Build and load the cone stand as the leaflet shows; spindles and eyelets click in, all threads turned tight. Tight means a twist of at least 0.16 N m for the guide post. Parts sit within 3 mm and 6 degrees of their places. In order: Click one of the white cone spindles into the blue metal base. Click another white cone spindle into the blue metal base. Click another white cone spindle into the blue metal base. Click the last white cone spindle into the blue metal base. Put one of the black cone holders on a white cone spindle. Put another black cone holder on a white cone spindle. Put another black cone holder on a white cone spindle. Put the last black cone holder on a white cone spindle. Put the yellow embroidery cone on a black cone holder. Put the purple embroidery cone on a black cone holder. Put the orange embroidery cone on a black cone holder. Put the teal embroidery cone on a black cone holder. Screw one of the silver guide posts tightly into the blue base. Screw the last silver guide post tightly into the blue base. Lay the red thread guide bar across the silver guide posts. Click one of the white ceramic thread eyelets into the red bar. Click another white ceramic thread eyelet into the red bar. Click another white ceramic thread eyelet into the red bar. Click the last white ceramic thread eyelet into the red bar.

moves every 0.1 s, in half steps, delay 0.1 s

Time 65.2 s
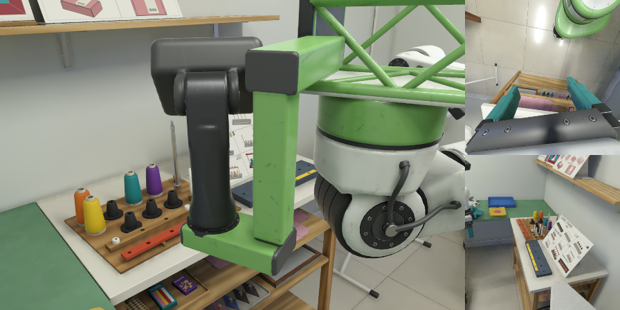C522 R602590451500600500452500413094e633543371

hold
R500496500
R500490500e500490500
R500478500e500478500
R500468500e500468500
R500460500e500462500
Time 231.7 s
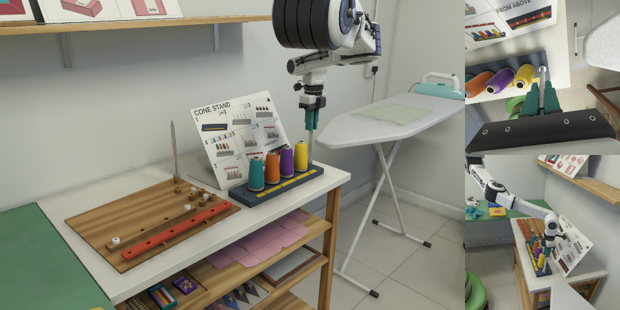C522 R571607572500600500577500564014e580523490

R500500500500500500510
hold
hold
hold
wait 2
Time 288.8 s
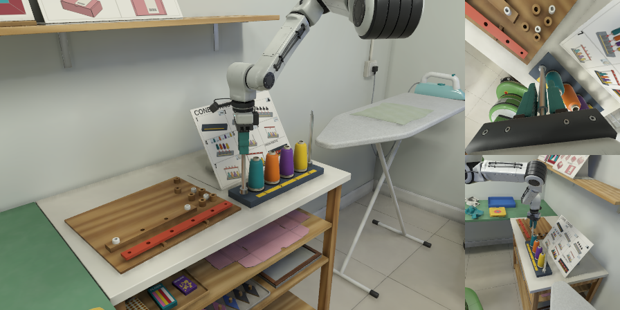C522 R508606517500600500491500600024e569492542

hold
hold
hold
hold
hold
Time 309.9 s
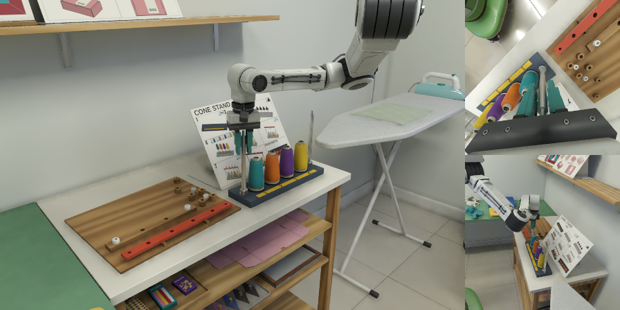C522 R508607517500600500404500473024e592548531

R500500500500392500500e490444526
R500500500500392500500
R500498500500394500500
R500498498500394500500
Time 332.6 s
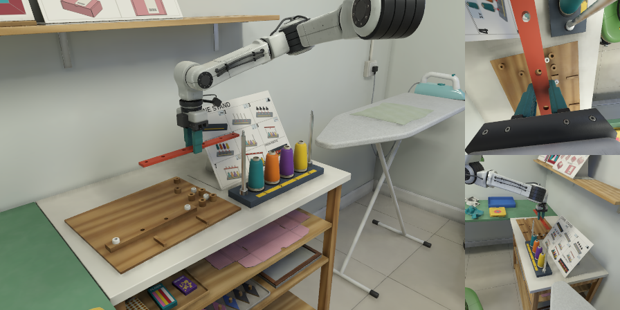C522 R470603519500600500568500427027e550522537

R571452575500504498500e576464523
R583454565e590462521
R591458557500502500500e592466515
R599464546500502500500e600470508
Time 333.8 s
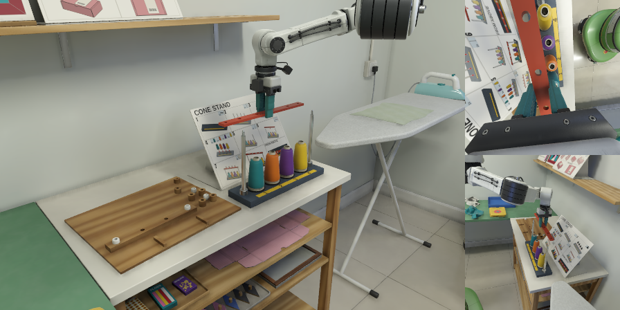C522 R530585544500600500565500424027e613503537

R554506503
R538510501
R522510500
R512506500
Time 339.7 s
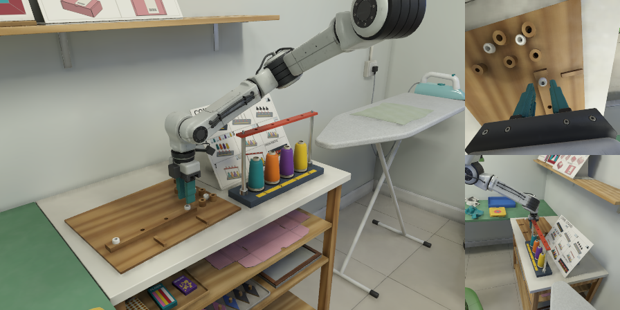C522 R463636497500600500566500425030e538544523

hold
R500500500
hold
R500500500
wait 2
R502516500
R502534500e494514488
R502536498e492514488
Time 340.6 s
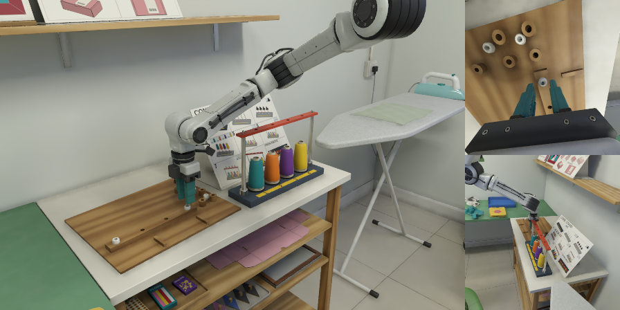C522 R463637497500600500566500425030e538544523

R500524500
R500512500
hold
hold
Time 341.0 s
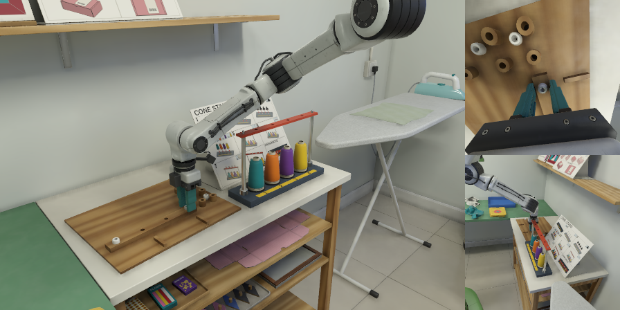C522 R464643496500600500566500425030e537547521

R502500500500500500470
hold
R500500500
hold
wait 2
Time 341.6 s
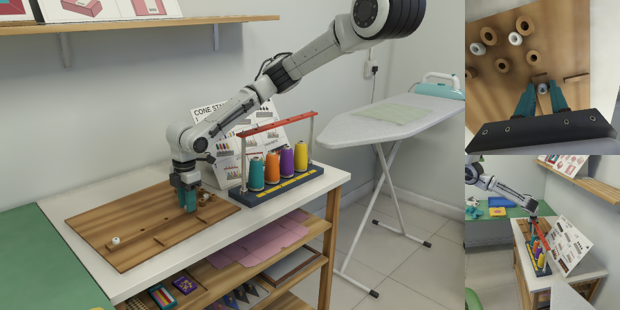C522 R464643496500600500566500425025e537547521

hold
hold
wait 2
R500478500
R500456500
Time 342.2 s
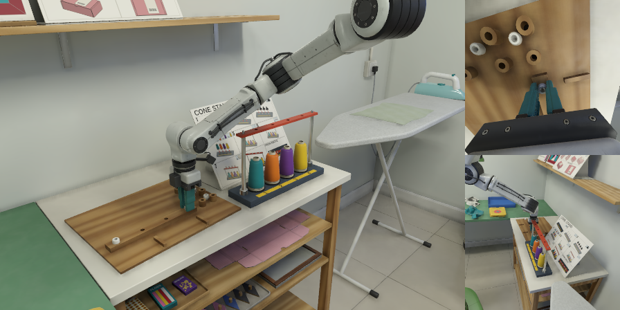C522 R464643496500600500566500425018e537546521

R502428502
R504412502e508450530
R510398504
R514394506
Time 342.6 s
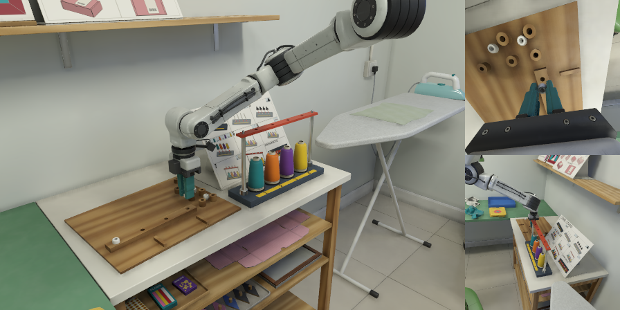C522 R464628497500600500566500425018e540537528

R522394510
R528396512e531438534
R540400517e543436535
R552408523e553442533
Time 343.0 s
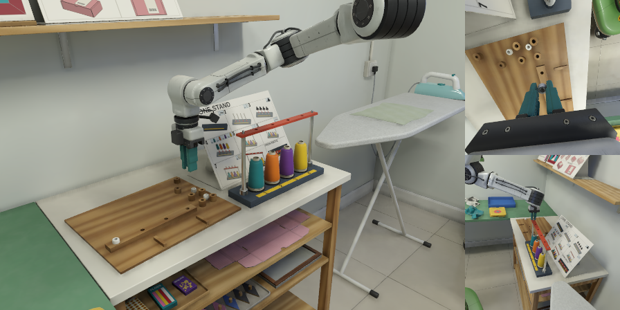C522 R469606499499600500566500425018e547525535

R566420529e569446533
R577432535
R587446541
R589454547
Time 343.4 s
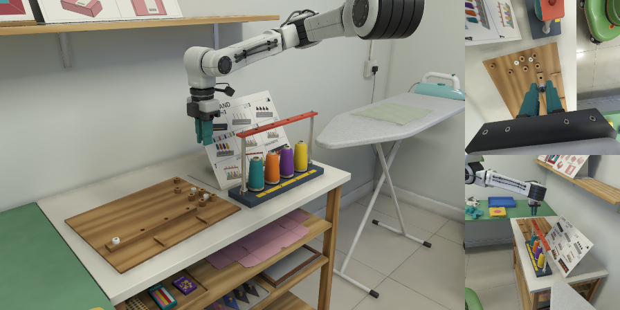C522 R481591504499600500566500425018e558517540

R589460551
R589464555
R587470559e606462500
R585474563
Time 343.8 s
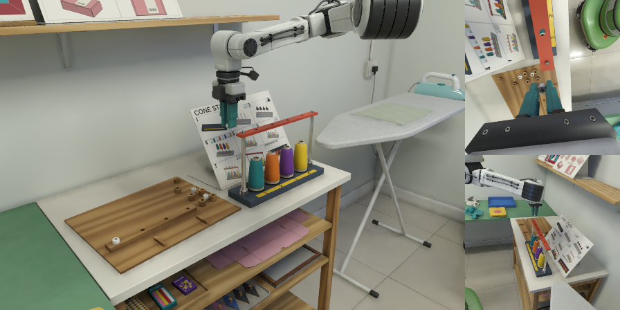C522 R501582516500600500566500425018e585508543

R585478567
R585480571
R583486571
R583490571e584482473
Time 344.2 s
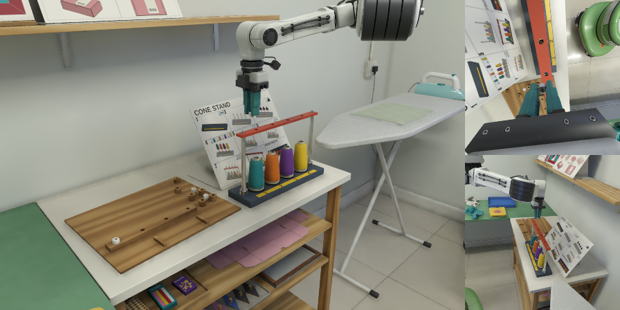C522 R517578529500600499566500425018e601504541

R585498569e582484471
R587504567e577490467
R589514563e573494465
R589522559
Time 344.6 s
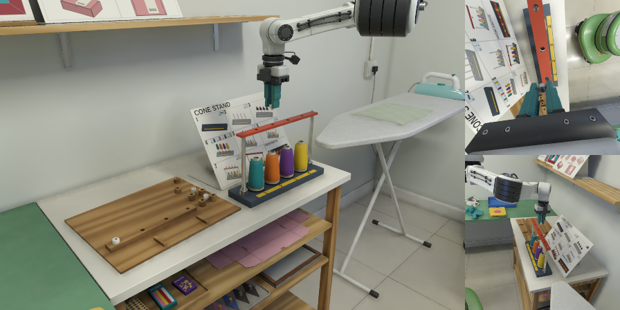C522 R536578545500600499566500425018e622501533

R585524557
R579530549
R567528541
R551522535
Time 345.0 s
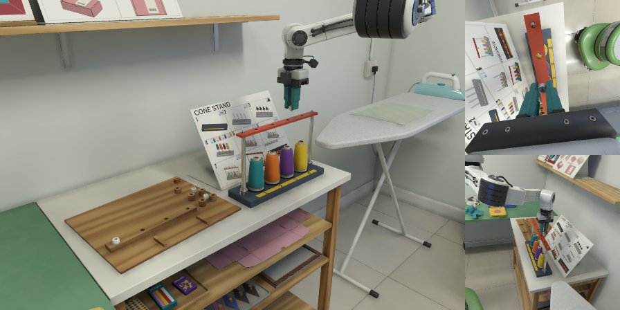C522 R553583556500600499566500425018e632504526

R532516525
R520510516
R510504508
R504502504
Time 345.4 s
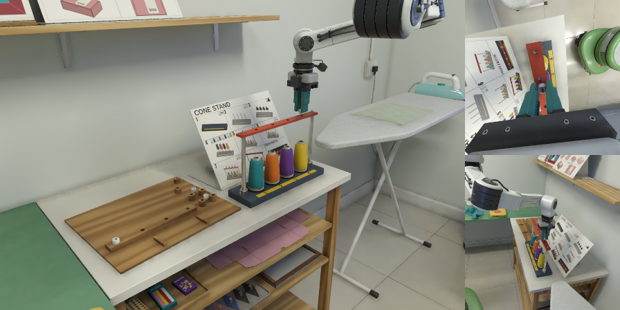C522 R560586561500600499566500425018e635505525

hold
hold
hold
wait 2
R502504504
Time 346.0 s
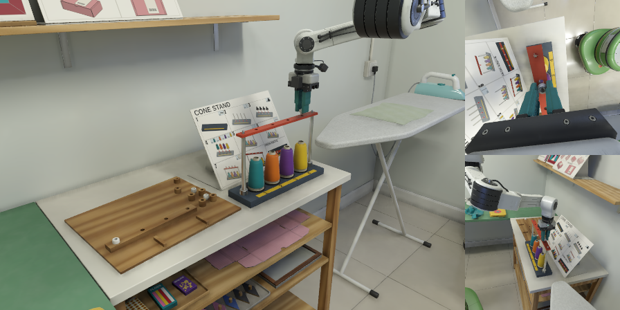C522 R560587561500600500566500425018e635505525

R504508508
R504512508
R502512504
R500512500
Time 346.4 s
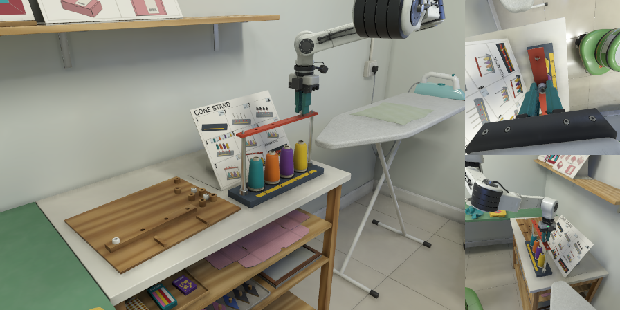C522 R561589563500600499566500425018e634507525

R500512498
hold
R500502500
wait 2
R500512500e498498502
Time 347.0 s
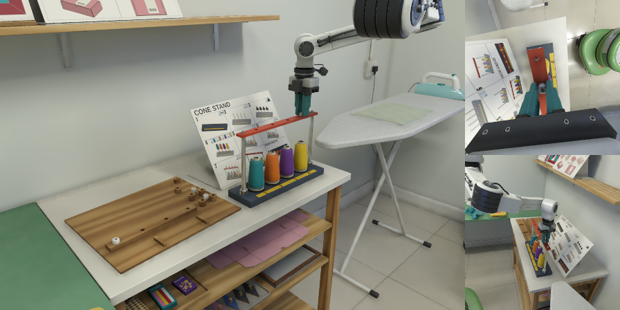C522 R561590563500600500566500425018e634507525

R500520500e494506504
R500522500
hold
hold
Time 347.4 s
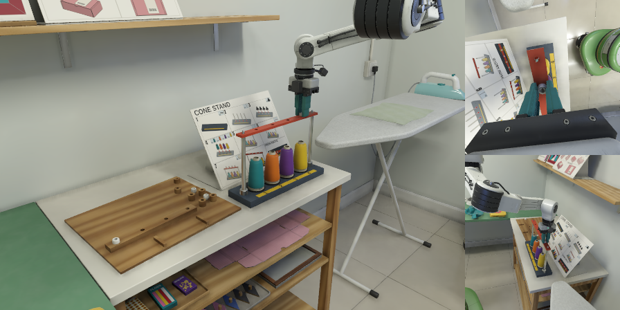C522 R561591563500600500566500425018e634507525

R500508498
R500500498500500500512
R500498500
R500498500
hold
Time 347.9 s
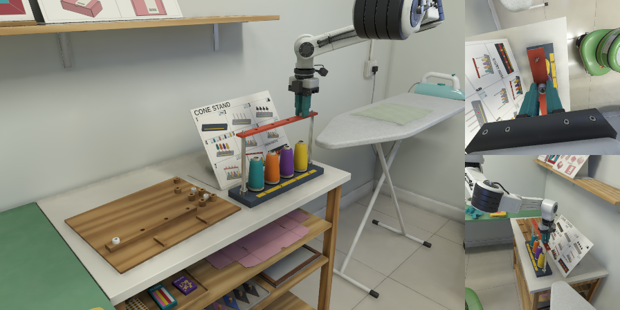C522 R561591563500600500566500425018e634507525

hold
hold
R500496500
R496484498
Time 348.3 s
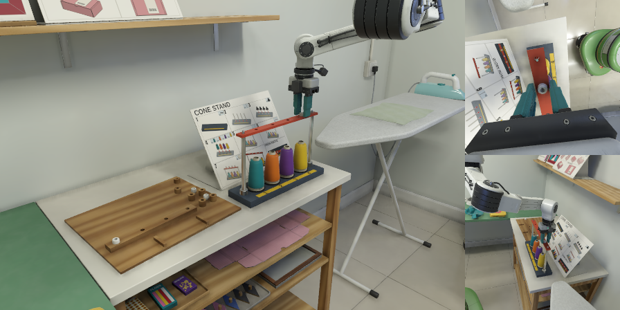C522 R561590563500600500566500425030e634507525

R490474496
R480472494
R470480490
R458488487
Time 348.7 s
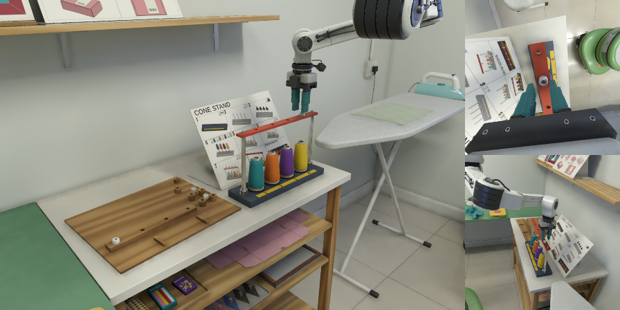C522 R557585561500600500566500425030e632504527

R446494481
R426500475
R410504469e437506537
R399508468
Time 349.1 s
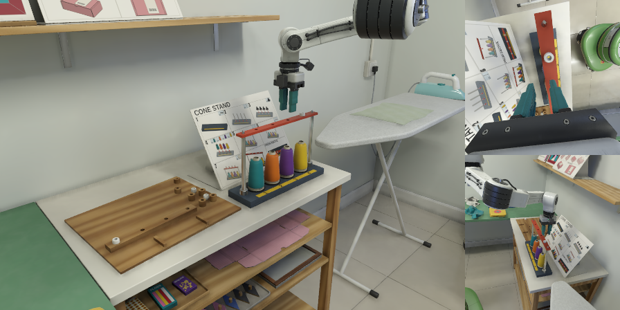C522 R542585556500600500566500425030e622506533

R397512466
R395516464
R397518462
R399520460
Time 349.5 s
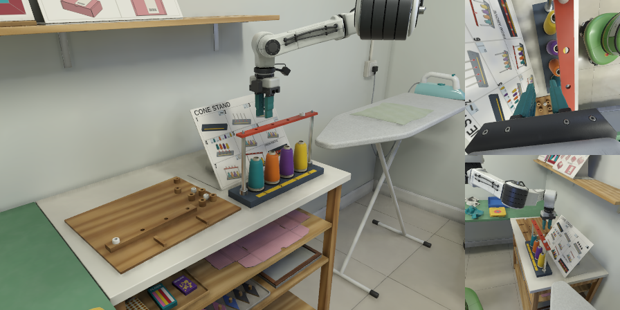C522 R524588550500600500566500425030e609509538

R401524456e404520519
R405530451
R409534447
R413538443
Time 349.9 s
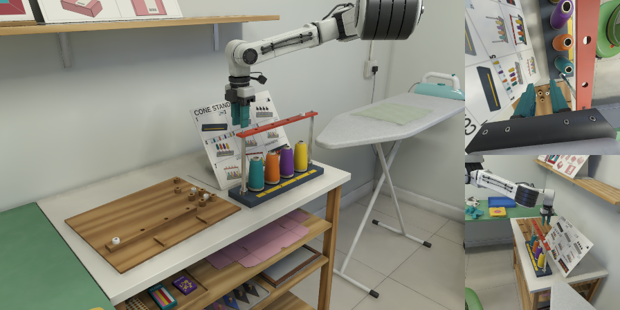C522 R501594539500600500566500425030e585516542

R417542439
R423546437
R427548433e420536485
R429546429e418532481
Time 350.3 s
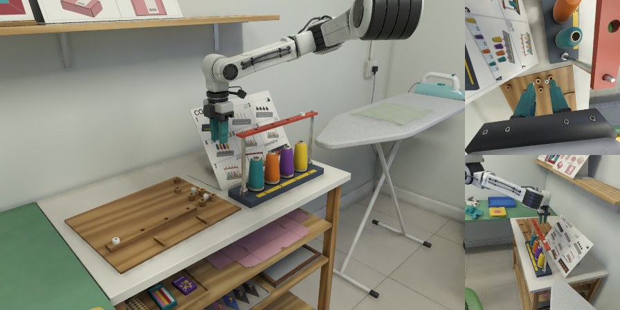C522 R487602527500600500566499425030e571522541

R429542427
R429538425
R429534423
R429532423e417526461
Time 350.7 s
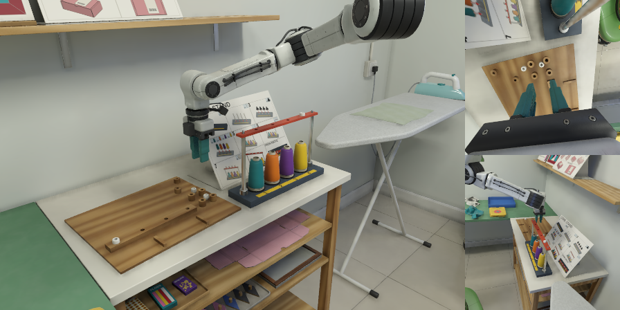C522 R472611512500600500566500425030e554530536

R429530423e415522457
R427528421e417522451
R427526419e419522445
R427524419e419518439
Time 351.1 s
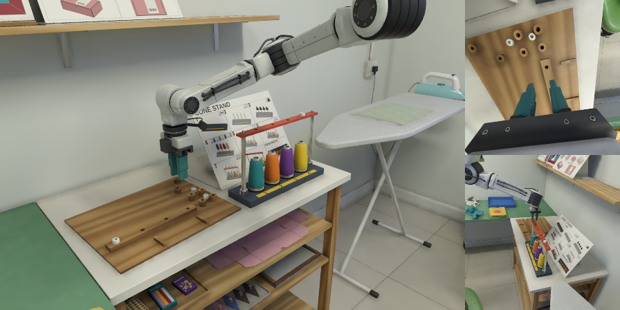C522 R457618496500600500566500425030e536535527

R429524421e421518435
R429522421e423516429
R429522419e425514421
R427524419e427512413
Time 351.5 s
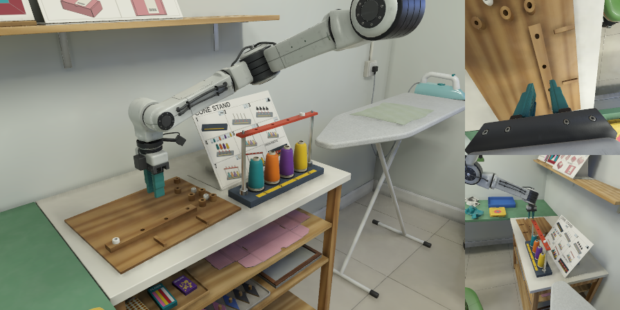C522 R442623479501600500566499425030e520539513

R429530421e431512405
R433530425e436512399
R439532431e444510395
R449534443
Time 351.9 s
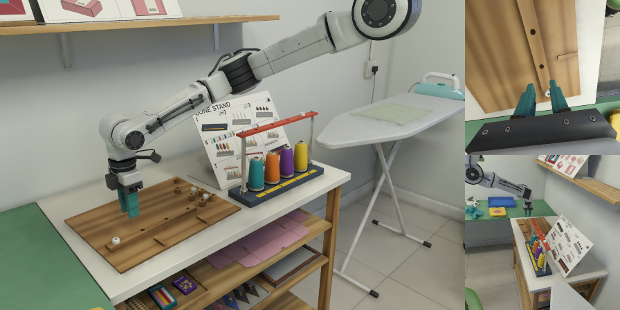C522 R427630461501600500566499425030e503541487

R461534459
R478526476
R488516488
R494508494
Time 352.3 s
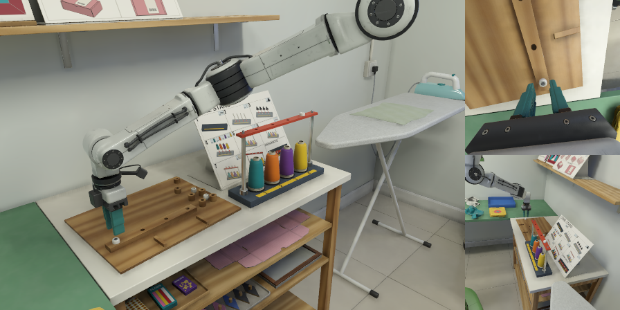C522 R421635455500600500566500425030e498544473

R496504496
hold
R500502500
hold
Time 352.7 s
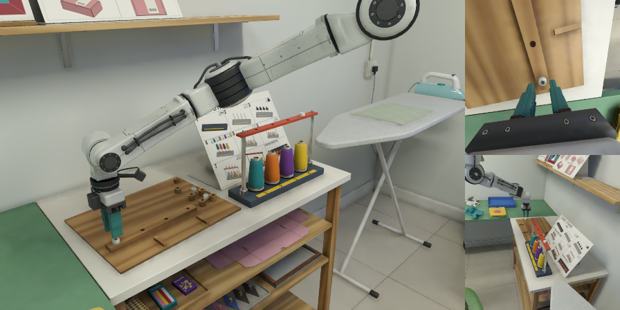C522 R420636454500600500566500425030e498544471

hold
hold
R502516502
R504532502
